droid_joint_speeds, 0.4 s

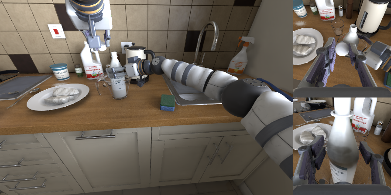R joints 101 11 91 53 -50 -22 -40, 632 101 146, 53 81 -24, 84 -55 0, 71. L joints 162 15 51 92 -83 -63 78, 509 113 283, 81 17 -56, 20 -98 -1, 27. Torso joints 442. Camera 92 -7 321, 85 -6 -53, -7 -100 0

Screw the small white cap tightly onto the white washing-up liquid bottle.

[0.00, 0.00, 0.00, 0.00, 0.00, 0.00, 0.00, 0.63, 0.00, 0.00, 0.00, 0.00, 0.00, 0.00, 0.00, 0.99, 0.000]
